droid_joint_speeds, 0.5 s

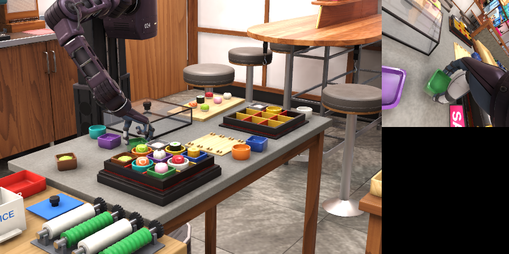R joints 40 92 -92 91 158 -32 -111, 290 -422 39, 0 0 -100, 61 79 0, 54, tips 13 5 105, 20 72 105, 5 72 105, -8 34 53, -18 33 49. Torso joints 750. Base. Camera 1085 -1774 607, -39 86 -32, 91 41 -1

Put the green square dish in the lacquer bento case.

[-0.05, 0.15, 0.42, 0.46, -0.78, 0.20, 1.16, 0.52, 0.000, 0.000, 0.000, 0.000, -0.006, 0.000, 0.000, -0.005, 0.000, 0.000, 0.000, -0.003, -0.001, 0.000, -0.005, 0.000, 0.000, 0.000, 0.000]
